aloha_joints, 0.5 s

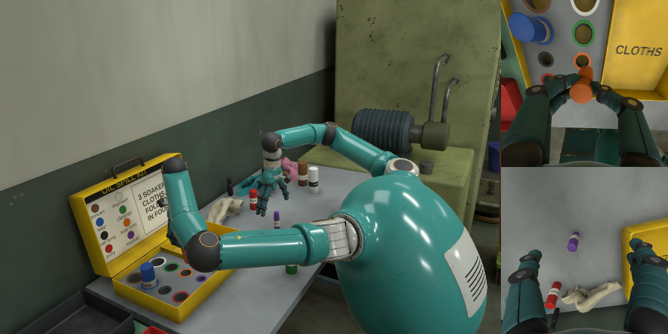R joints 129 41 -71 97 107 -96 -3, 439 20 989, 0 0 -100, 0 100 0, 126, tips 0 -75 146, 12 74 147, -12 74 147. L joints 93 91 -41 96 -79 110 -48, 483 397 1008, 0 -1 -100, 17 -99 1, 14, tips 0 15 145, 12 -15 146, -12 -17 147. Torso joints 384. Base. Camera -382 1005 1643, 64 -68 -37, -74 -67 -6
[1.618, 1.593, -0.716, 1.673, -1.372, 1.919, -0.842, 0.11, 0.000, 0.015, 0.145, 0.012, -0.015, 0.146, -0.012, -0.017, 0.147, 2.244, 0.711, -1.246, 1.699, 1.869, -1.676, -0.055, 1.00, 0.000, -0.075, 0.146, 0.012, 0.074, 0.147, -0.012, 0.074, 0.147, 0.384, 0.000, 0.000, 0.000]

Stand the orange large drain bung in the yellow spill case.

[1.563, 1.594, -0.730, 1.670, -1.404, 1.855, -0.874, 0.00, 0.000, 0.002, 0.140, 0.012, -0.003, 0.142, -0.012, -0.003, 0.141, 2.244, 0.711, -1.246, 1.699, 1.869, -1.676, -0.055, 1.00, 0.000, -0.075, 0.146, 0.012, 0.074, 0.147, -0.012, 0.074, 0.147, 0.384, 0.000, 0.000, 0.000]
